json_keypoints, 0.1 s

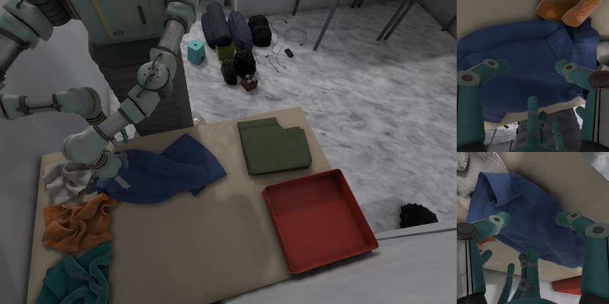R 392 -169 86, 28 8 -96, 1 100 9, 71, tips 0 -43 146, 38 22 146, -38 22 147. L 512 -173 92, 1 6 -100, -1 -100 -6, 71, tips 0 44 146, 38 -22 146, -38 -22 147. Base. Camera 885 98 897, -41 16 -90, 28 96 5
{"right": {"points": [358.9, -179.2, 200.9, 391.4, -215.0, 82.0, 392.4, -124.0, 90.0], "thumb": [0.0, -43.4, 146.5], "index": [37.6, 21.9, 146.3], "middle": [-38.2, 21.9, 146.7]}, "left": {"points": [511.3, -179.7, 211.7, 511.6, -218.1, 89.2, 512.4, -127.0, 94.6], "thumb": [0.0, 43.8, 146.4], "index": [37.9, -21.7, 146.2], "middle": [-37.7, -21.6, 146.6]}, "base": [0.0, 0.0, 0.000]}

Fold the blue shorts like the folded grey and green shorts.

{"right": {"points": [359.0, -179.2, 201.0, 391.5, -214.4, 82.2, 392.5, -124.6, 90.0], "thumb": [0.0, -43.1, 146.4], "index": [37.3, 21.6, 146.4], "middle": [-38.0, 21.8, 146.9]}, "left": {"points": [510.9, -179.9, 211.8, 511.1, -217.8, 89.3, 512.0, -127.7, 94.7], "thumb": [0.0, 43.7, 146.5], "index": [36.9, -21.0, 146.2], "middle": [-37.5, -21.3, 146.7]}}
